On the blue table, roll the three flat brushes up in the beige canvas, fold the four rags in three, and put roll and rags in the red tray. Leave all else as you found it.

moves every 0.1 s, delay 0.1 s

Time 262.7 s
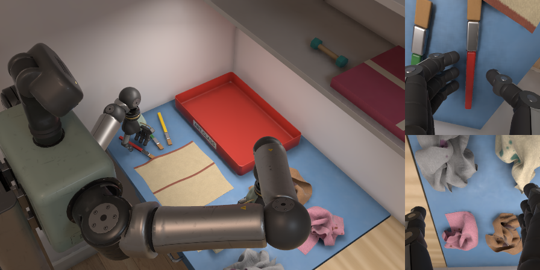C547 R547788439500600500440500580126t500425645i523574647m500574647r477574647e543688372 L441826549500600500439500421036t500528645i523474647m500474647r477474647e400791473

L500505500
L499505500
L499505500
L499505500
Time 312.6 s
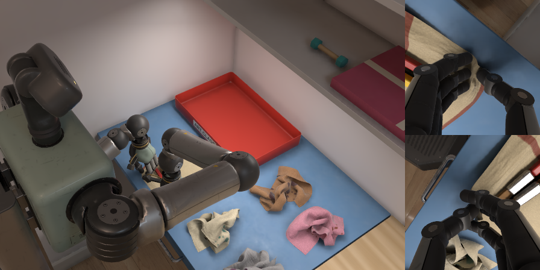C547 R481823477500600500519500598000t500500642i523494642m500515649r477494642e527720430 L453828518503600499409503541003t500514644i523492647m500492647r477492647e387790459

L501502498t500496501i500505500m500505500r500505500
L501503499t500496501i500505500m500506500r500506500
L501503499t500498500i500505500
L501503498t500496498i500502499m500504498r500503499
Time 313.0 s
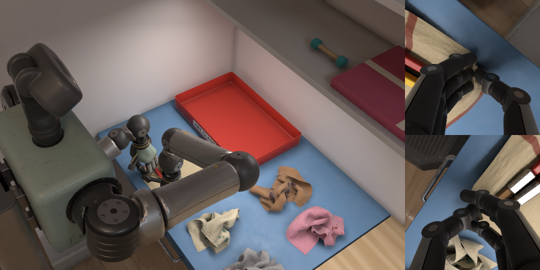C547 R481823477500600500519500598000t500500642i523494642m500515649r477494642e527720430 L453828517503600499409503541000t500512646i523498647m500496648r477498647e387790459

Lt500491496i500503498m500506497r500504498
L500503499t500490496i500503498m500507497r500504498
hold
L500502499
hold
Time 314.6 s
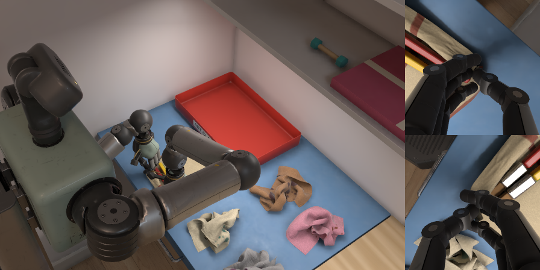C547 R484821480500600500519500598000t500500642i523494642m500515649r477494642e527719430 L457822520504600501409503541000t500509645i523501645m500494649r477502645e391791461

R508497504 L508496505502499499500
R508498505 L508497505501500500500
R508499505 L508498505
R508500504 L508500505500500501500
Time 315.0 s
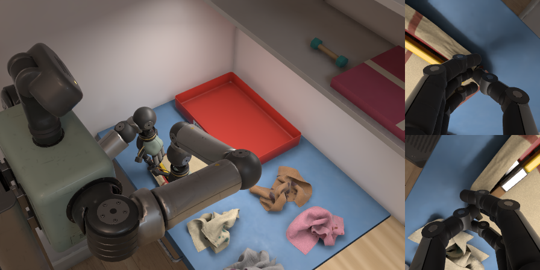C547 R488820482500600500519500598000t500500642i523494642m500515649r477494642e528718430 L460821522504600502409503541000t500509645i523501645m500494649r477502645e393791465

R508500504 L509500505500500501500
R508500505e500496501 L509500504499500501500
R509500505 L509499505499500501500
R507500504 L507500504
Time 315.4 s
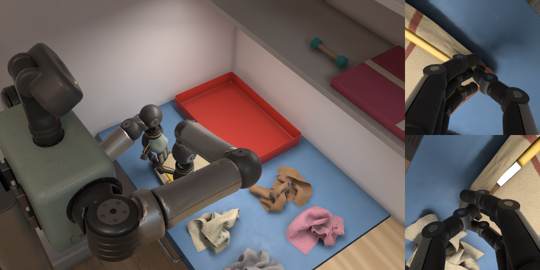C547 R492821484500600500519500598000t500500642i523494642m500515649r477494642e528717430 L464821525502600501409502541000t500509645i523501645m500494649r477502645e397791469

R505500503 L505500502
L502500500
L500499500500500500500
hold
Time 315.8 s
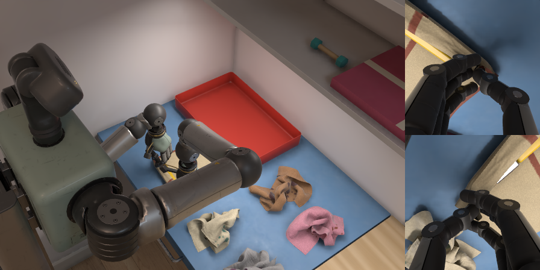C547 R493821485500600500519500598000t500500642i523494642m500515649r477494642e528717430 L466822526502600501409502541000t500509645i523501645m500494649r477502645e399791470

hold
R501500500 L501499500
R503501501 L502499501
R504501502 L504500502500500501500
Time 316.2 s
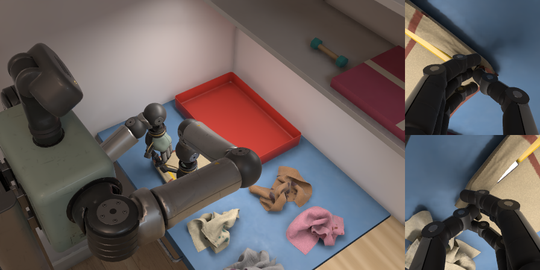C547 R494821486500600500519500598000t500500642i523494642m500515649r477494642e528717430 L466821526502600501409502541000t500509645i523501645m500494649r477502645e399791471

R505501502 L505500503
R506501503 L506500504
R506501503 L506499504
R506501503 L506499503500500501500
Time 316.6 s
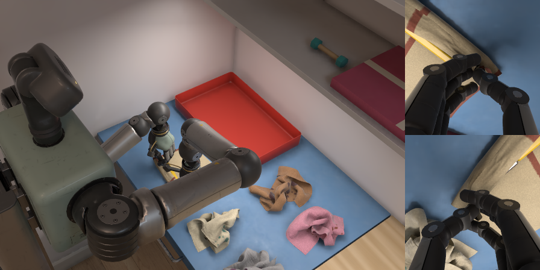C547 R496822488500600500519500598000t500500642i523494642m500515649r477494642e527717430 L469822528501600501409501541000t500509645i523501645m500494649r477502645e402791473

R505501502 L505499503
R504500502 L504499503
R503500501 L503500502
L502500500
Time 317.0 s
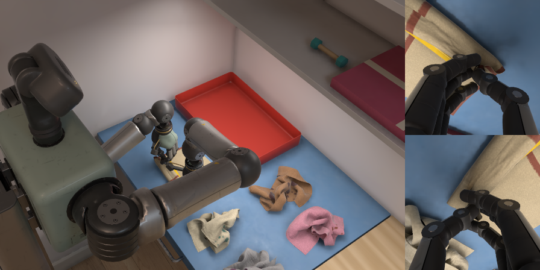C547 R498822489500600500519500598000t500500642i523494642m500515649r477494642e527717430 L471822529500600500409500541000t500508644i523501645m500494649r477502645e404790476

L500499499
R500499499
hold
hold
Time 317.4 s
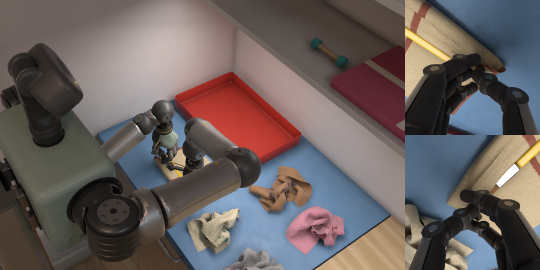C547 R499822489500600500519500598000t500500642i523494642m500515649r477494642e527717430 L471822529500600500409500541000t500508644i523501645m500494649r477502645e404790476

hold
hold
R499498498503501500500 L499498498500498500500
R498497497507502501500 L498497497501496499500
R497496496511503502500 L496496496502494498500
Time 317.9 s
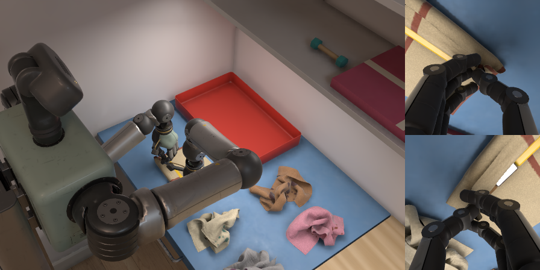C547 R498822489499600505521496598000t500500642i523494642m500515649r477494642e529717427 L471821529501600501407500538000t500508644i523501645m500494649r477502645e403790475

R497495495514504502500 L495495496503492498500
R497495495515505502500e517504465 L496495496503491497500
R497496496515506503500e514505466 L496496497503490497500
R498497498511507503500e510506473 L498497498502489498500
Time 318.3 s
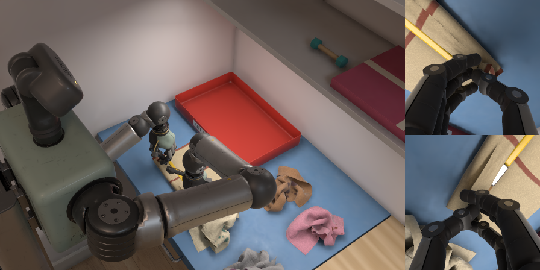C547 R497820488497597526528476593000t500500642i523494642m500515649r477494642e537719413 L469820528504600505403503525000t500507644i523501645m500495648r477502645e398791474

R499498498507508503500 L499499499501487498500
R500499499504510504500 L499500500500485498500
R500499499503511504500 L499499501499485498500i500498500m500505496r500497500
R499498499502510504500 L499499500499485498500
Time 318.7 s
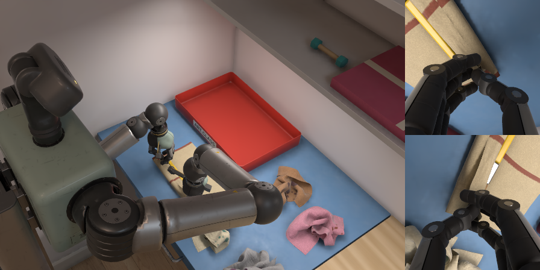C547 R497820487496594534543471586000t500500642i523494642m500515649r477494642e539722406 L469820528505600506400505504000t500507644i523501645m500494648r477502645e396791475

R499499499502510505500 L499499500499484498500r500498500
R500499499502511505500 L499499499499484498500t500500501i500497501m500504498r500497501
R500499499501511504500 L500499500499485498500
R500499499501510504500 L499499500499485499500t500501500
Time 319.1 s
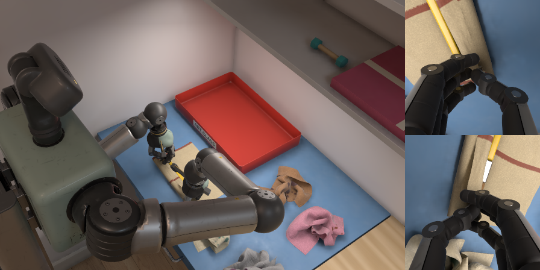C547 R497819487495593536558473577000t500500642i523494642m500515649r477494642e539725403 L469819528507600506402508480000t500507644i523498645m500493648r477499646e394791476

R499499499502510504500 L499499500499484499500
R499499499502511504500 L499499500499484498500
R499500499502511504500e500504495 L499499500499485498500
R499499499502511504500 L499499499499485498500t500499500
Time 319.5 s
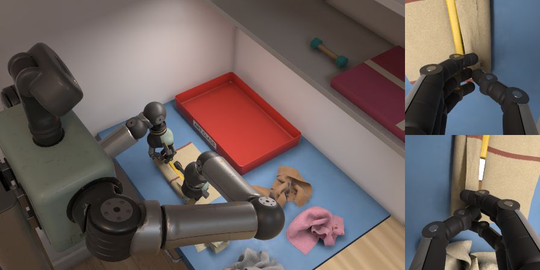C547 R497820487495592540571475566000t500500642i523494642m500515649r477494642e540727400 L469819528508600506410509458000t500508644i523498645m500493647r477498646e393791477

R500499499502510504500 L499499499499484498500
R500499499501510505500 L499500500499484499500
R499499500501511505500 L500500500499484499500
R499500500500511505500 L500499500499485499500
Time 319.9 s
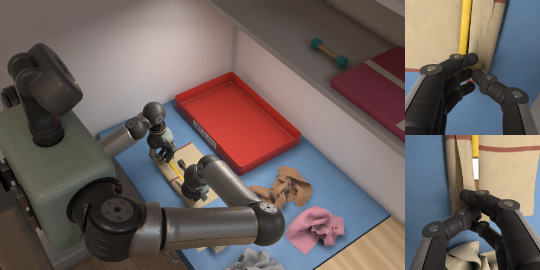C547 R497819487495591542582480553000t500501642i523494642m500515649r477494642e540729397 L469819528508599506423510437000t500508644i523498645m500493647r477498646e392791479

R499500499500510504500 L499499500499485499500
R500499499500510504500 L499499500499484499500
R499499499499510505500 L500499499499484500500
R499500500499510505500e496514496 L500500499498484500500
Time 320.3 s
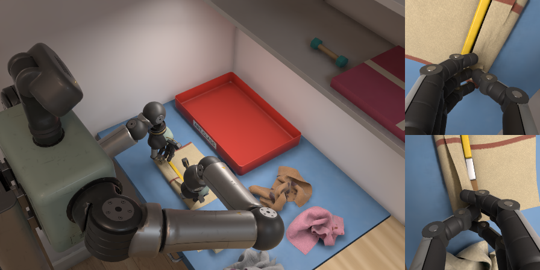C547 R497819487495591542591486540000t500501642i523494642m500515650r477494642e539731396 L469819528508600506440509421000t500508644i523498645m500493647r477498646e391791481

R499500501500510505500e492525491 L500500500498485499500
R500500500500511504500e487535487 L500499499499485499500
R501499500499511504500e481543486 L500499499499484500500t500496499i500503500m500509498r500504500
R500500499499510505500e475547487 L499500499499484500500t500494498i500504499m500509497r500504499
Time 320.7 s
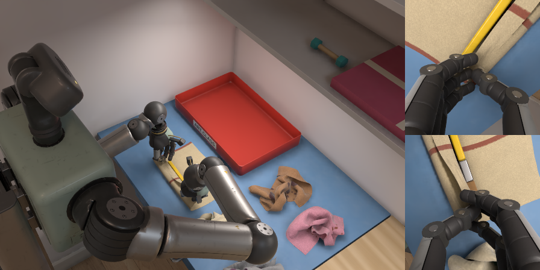C547 R497819488495591542597494525000t500501642i523494642m500515650r477494642e534746390 L470819528507600505461508408000t500507644i523498646m500494648r477498646e391791483

R500500499500510504500e471546489 L499500500499484499500t500495498m500509497r500504499
R500500500500511504500e467545493 L500500500499485499500
R500500501499511504500e462544498 L500499499499485500500i500501500
R500500501499511504500e458541503 L500499499499484500500
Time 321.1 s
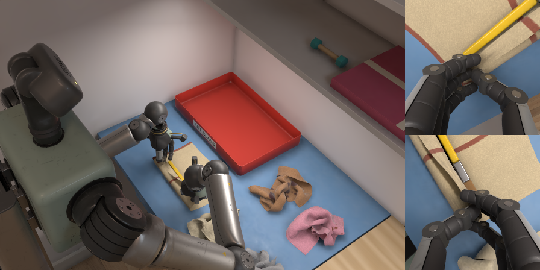C547 R497820488495591542600501510000t500501642i523494642m500515650r477494642e520765387 L470820528506600505483506402000t500507644i523501645m500494648r477502645e390791485

R500500500500510504500e456537506 L500500500499485499500
R500501500500508503500e466526505 L500500500499488499500t500495498
R500501500500506502500e479515504 L500499499499491500500
R501500500500504501500
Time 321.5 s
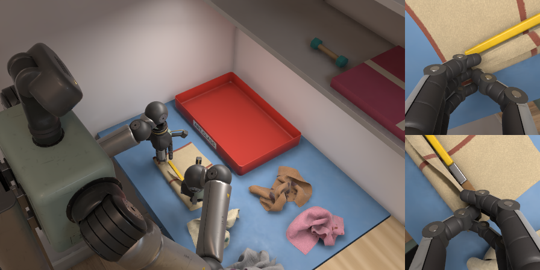C547 R497820488495590542600507498000t500501642i523494642m500515650r477494642e505777388 L470820528506600504502504400000t500507644i523502645m500494648r477502645e390790487

L499500500500499500500
hold
L499499499
L499499499500500500500
hold
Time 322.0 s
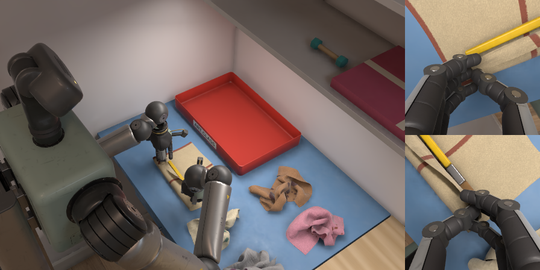C547 R498820488495591542600507496000t500501642i523494642m500515650r477494642e505777388 L470820528506600504503504400000t500507644i523502645m500494648r477502645e390790487

hold
hold
L500499499
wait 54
L499498499500503498500t500497498i500498500m500507497r500498500
L499496498500507496500t500506500i500489501m500497498r500489501
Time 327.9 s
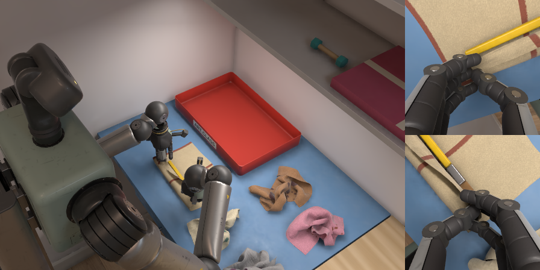C547 R498820488495591542600507496000t500501642i523494642m500515650r477494642e505777388 L470820528506600504503504400000t500507644i523502645m500494648r477502645e390790487

L499493497500511494500t500515501i500481502m500488499r500479502
L499492497500514493500t500517502i500478502m500488499r500478502
L499492497499515493500t500513501m500486500r500484501
L499492497499515493500
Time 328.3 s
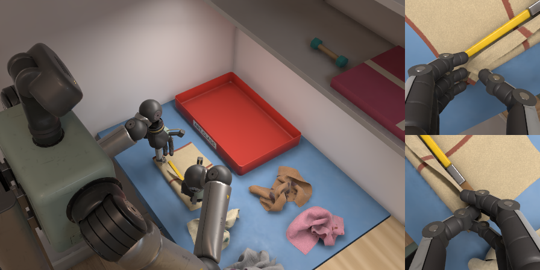C547 R498820488495591542600507496000t500501642i523494642m500515650r477494642e505777388 L470817527516599502485504401018t500519645i523482647m500484647r477482647e391791480

L499493498500512494500
L499495498500508496500
L499497499500504498500
hold
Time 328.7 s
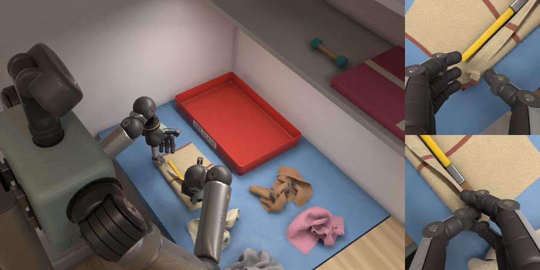C547 R498820488495591542600507496000t500501642i523494642m500515650r477494642e505777388 L470815526524597498470506405030t500524645i523477647m500477647r477477647e395791471

hold
hold
Lt500503501i500496501m500498500r500496501
Lt500515504i500476503m500486503r500482503
Lt500530505i500447498m500467504r500455501
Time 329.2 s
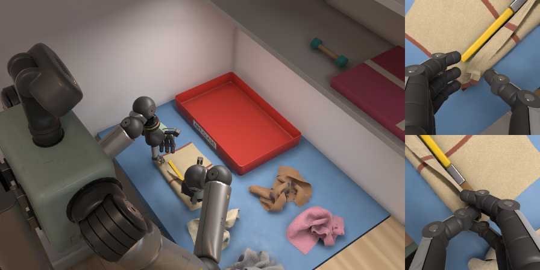C547 R498820488495591542600507496000t500501642i523494642m500515650r477494642e505777388 L470815527524597498470506405037t500528646i523470649m500473648r477471648e395791471

Lt500542501i500437488m500457500r500434487
Lt500539496i500452484m500464496r500447484
Lt500526495r500471486
Lt500514495i500487491r500487491
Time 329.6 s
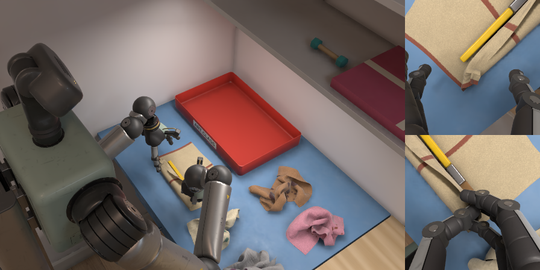C547 R498820488495591542600507496000t500501642i523494642m500515650r477494642e505777388 L470815527524597498470506405123t500570647i523407637m500429648r477408637e395791471

Lt500506498i500490492r500490492
hold
L500499498500501499500t500498500m500503500r500495496
L501499496500502499500t500493500m500507500
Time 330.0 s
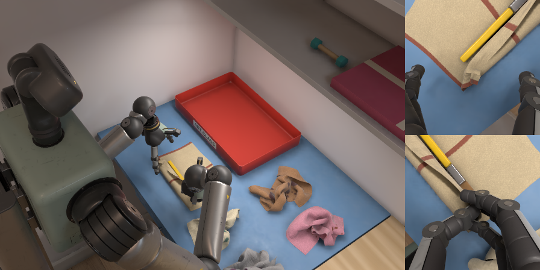C547 R498820488495591542600507496000t500501642i523494642m500515650r477494642e505777388 L470815526524597498470506405126t500575645i523398630m500427647r477398630e395791470

L502499494500502500500t500490500m500509500
L504500492499503500500t500490499m500510499
L505500491499504499500t500491499m500510499
L505500490499505499500t500493500m500510500
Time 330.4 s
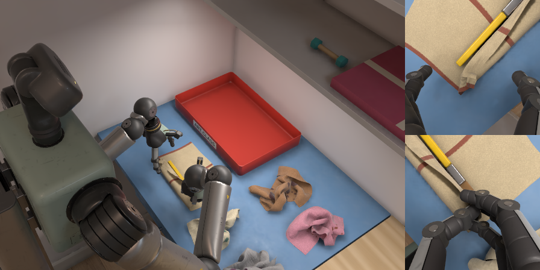C547 R498820488495591542600507496000t500501642i523494642m500515650r477494642e505777388 L472815524525597496465505406104t500563645i523397629m500440646r477397629e396791469

L505500490499505499500t500494500m500510500
L505501491499504499500t500494499m500511500
L505501491499504499500t500493499m500512500
L504501491499504499500t500492499m500512500
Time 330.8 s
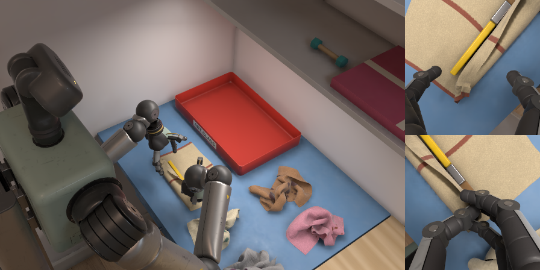C547 R498820488495591542600507496000t500501642i523494642m500515650r477494642e505777388 L475815520526596493459505409084t500555645i523397629m500453646r477397629e397791467

L504501492499504499500t500492500m500511500
L504501492499504499500t500491500m500511500
L505501492499504500500t500491500m500511500
L505502492500504500500t500491500m500512500
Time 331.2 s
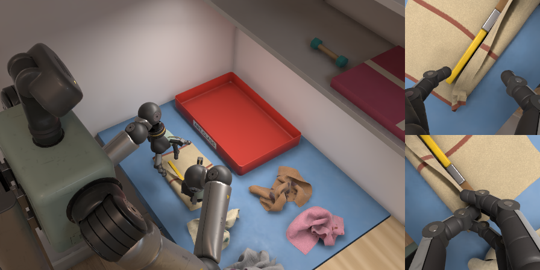C547 R498820488495591542600507496000t500501642i523494642m500515650r477494642e505777388 L477816516526596490454504411062t500546645i523397629m500467647r477397629e399790465

L505503492500503500500t500491500m500505500e500500502
L504504492500503500500t500490500m500505500e499500503
L504504493500503500500t500489500m500503500e500500502
L503503495t500488500m500503500e502500500
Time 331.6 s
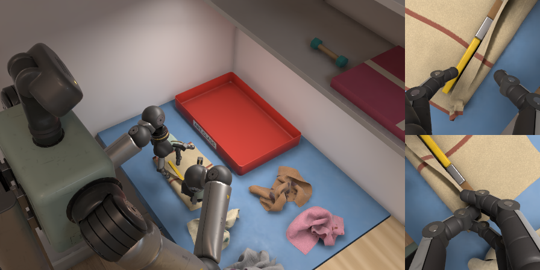C547 R498820488495590542600507496000t500501642i523494642m500515650r477494642e505777388 L479818513525596489449504414044t500536645i523397629m500474647r477397629e399790465

L501502497500501500500t500499500m500502500e502500500
L500500498t500497499i500502502m500508498r500503503e502500500
Lt500498500i500500499m500501500r500500501e502500500
Lt500495500
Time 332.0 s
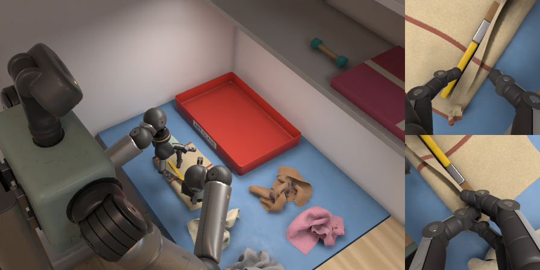C547 R498820488495591542600507496000t500501642i523494642m500515650r477494642e505778388 L480819512525596489449503414034t500531645i523398630m500479646r477398630e399791465

Lm500497501
Lt500499500i500498498m500501500
Lt500497499i500498498m500506498r500501500
Lt500498500i500496496m500499500r500499499
Li500496496r500497497
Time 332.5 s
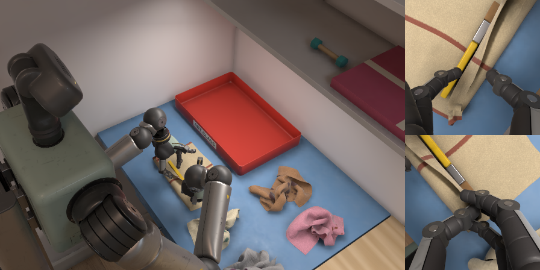C547 R498820488495591542600507496000t500501642i523494642m500515650r477494642e505778388 L480818512525596489449503414029t500527644i523402633m500480645r477400632e399791465

L499501500i500496496r500496496
L499502500
L499503500r500496497
L499504499499500500500
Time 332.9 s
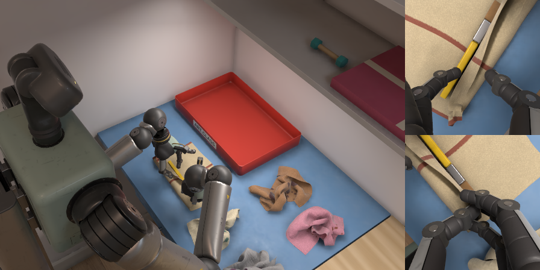C547 R498820488495591542600507496000t500501642i523494642m500515650r477494642e505778388 L480819513525596489449504414032t500526645i523402633m500477646r477400632e399791464

L499505499i500496496r500497497
L499506499r500499499
L499506500e499500502
L499505500i500494494e499500503
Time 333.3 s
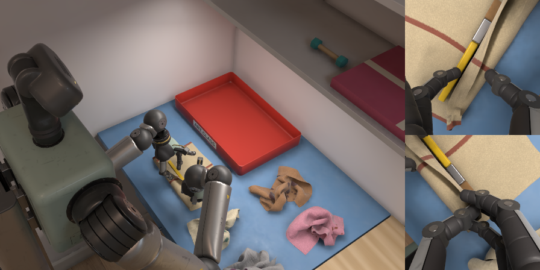C547 R498820488495590542600507496000t500501642i523494642m500515650r477494642e505777388 L480822512525596488449503414032t500526645i523402633m500477646r477397629e399790464

L499504500e499500503
L499504500e500500502
Li500496496e500500502
hold
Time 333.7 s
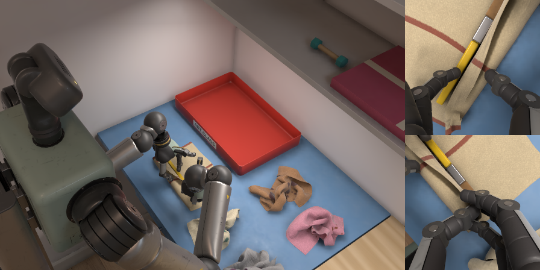C547 R498820488495591542600507496000t500501642i523494642m500515650r477494642e505777388 L480824513525596488449503414032t500526645i523401632m500477646r477397629e398790464

hold
Lt500498500m500502500
L500500500t500495500m500504500
L500500501i500496496m500504500
Lt500496500m500504500
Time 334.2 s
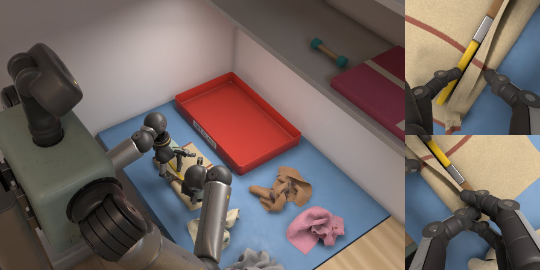C547 R498820488495591542600507496000t500501642i523494642m500515650r477494642e505777388 L480824513525596488449503414027t500523645i523402633m500479646r477397629e398790465

L500499501t500496500m500504500
Lt500496500m500504500
L501500501t500496500m500504500
Lt500496500m500504500
